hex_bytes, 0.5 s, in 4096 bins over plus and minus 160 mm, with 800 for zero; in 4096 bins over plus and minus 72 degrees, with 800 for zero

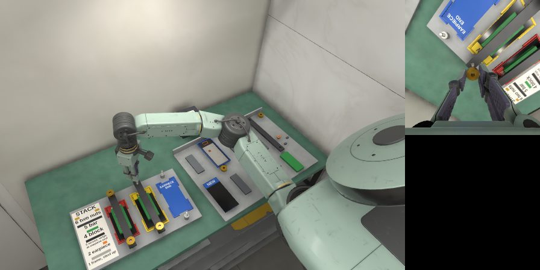R -216 911 645, 0 100 0, -24 0 -97, 26. Base. Camera 1021, 3 73 68, 100 -4 0

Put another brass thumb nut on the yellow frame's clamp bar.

82B805961800800800CE6800800800
